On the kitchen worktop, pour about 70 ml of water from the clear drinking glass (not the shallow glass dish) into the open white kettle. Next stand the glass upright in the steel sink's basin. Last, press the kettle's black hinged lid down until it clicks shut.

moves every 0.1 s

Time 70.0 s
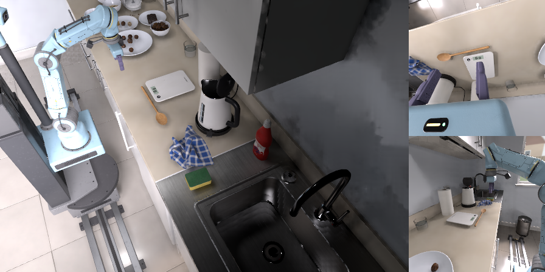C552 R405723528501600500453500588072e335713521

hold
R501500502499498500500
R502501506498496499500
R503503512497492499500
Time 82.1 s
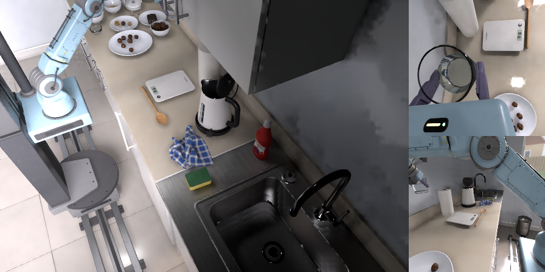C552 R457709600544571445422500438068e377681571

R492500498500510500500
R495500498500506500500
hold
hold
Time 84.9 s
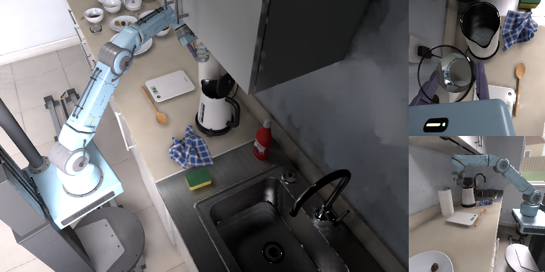C552 R495709515549571450428500430068e422683478

B492452510
B493457509
B493463508
B493470506
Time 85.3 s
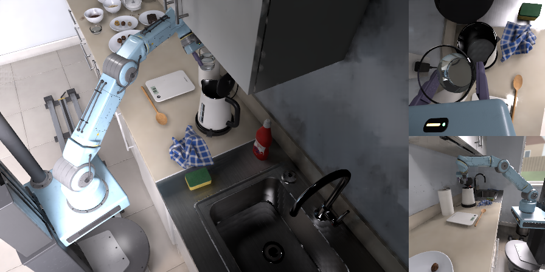C552 R501709503551571451430500428068e429683462

B495477505
B497483504
B498489502
hold
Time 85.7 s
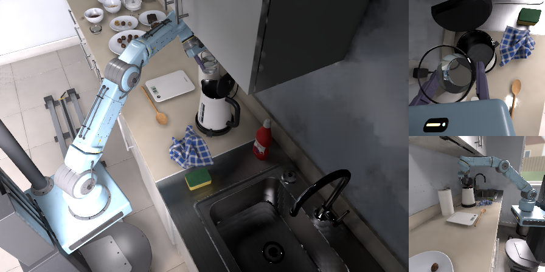C552 R503709498551571451431500428068e432683456

hold
hold
hold
hold
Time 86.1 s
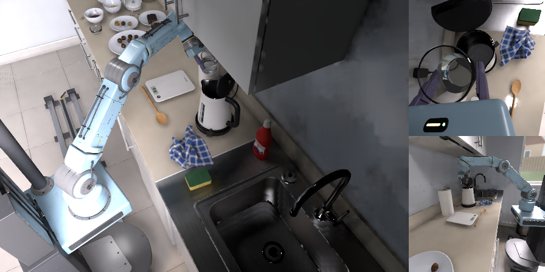C552 R503709498551571451431500428068e432683456

hold
R502501500502500499500
R505503500504500499500
R510507499508501499500
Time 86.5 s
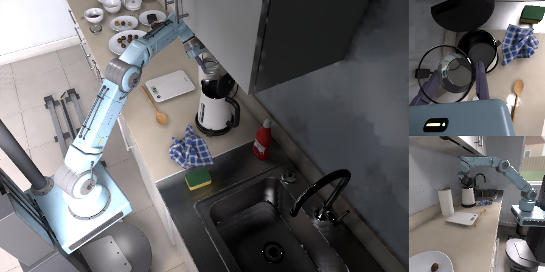C552 R505711498552572454431504428068e432682455

R514511500511501498500
R519514499515501497500
R519515499517501497500
R512512497518501497500
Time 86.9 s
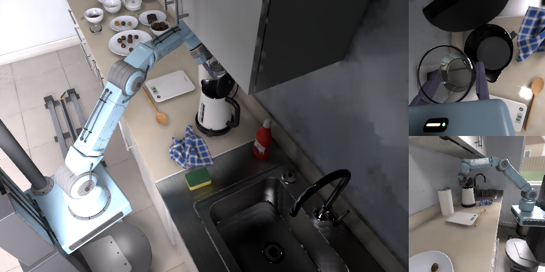C552 R512717497554579470430522432068e437679448

R504510496518501497500
R499509496519500497500
R499510496519500497500
R498510496518500497500
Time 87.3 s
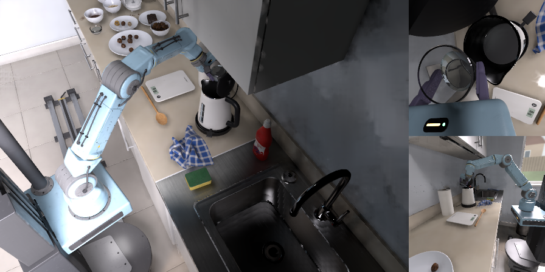C552 R513722496558581491431543441068e437670436

R498510497517500497500
R498508497516500497500
R498507498514500497500
R499504499512500498500
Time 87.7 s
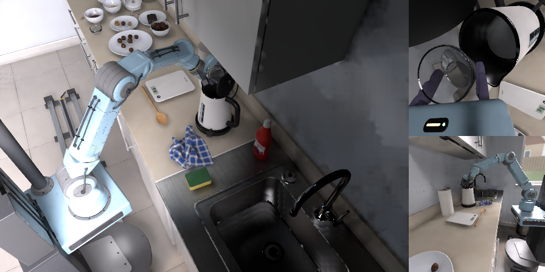C552 R512725495562578509434558452068e435665427

R500503500512500498500
R500502499512500498500
R499501499511500498500
R500501500511500498500
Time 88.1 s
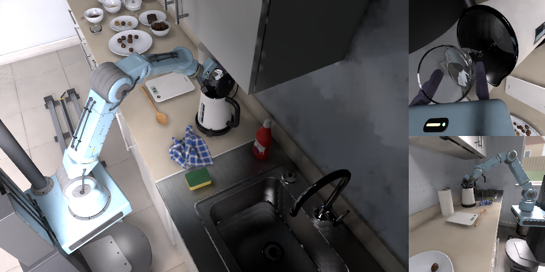C552 R512726495564574522436567463068e433662423

R500502500511500498500
R500502499511500498500
R500501499511501497500
R500502500511501497500
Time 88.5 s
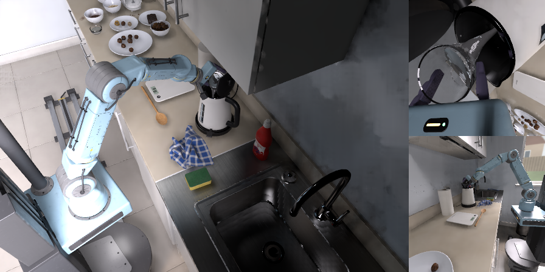C552 R512728494567567533438574475068e431660421

R499502501511500498500
R500501499508500499500e496498500
R500501499505500499500
hold
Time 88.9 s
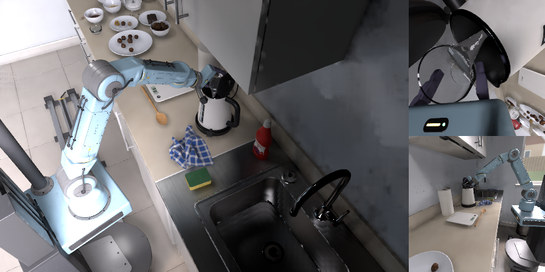C552 R512729494568561540440578483068e428659421

hold
hold
R500499500
R500498500498500500500
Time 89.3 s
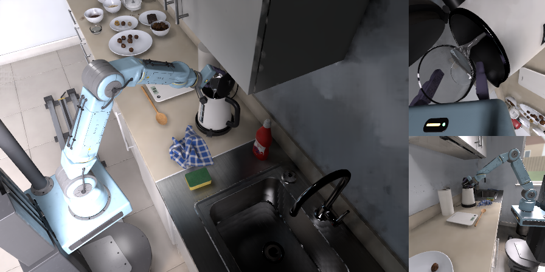C552 R512729495568562540440578482068e428659422

R500497500494500501500
R500496500489500502500
R500496500485500502500
R500495500483500503500
